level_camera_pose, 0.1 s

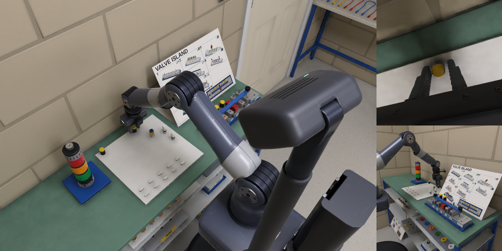R -242 1073 898, -12 98 13, 71 -1 71, 32. Base. Camera 1904, 0 76 65, 100 0 0
R440768475488598513571499571032 B500500500

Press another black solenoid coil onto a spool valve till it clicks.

R440768474488599513571499571000
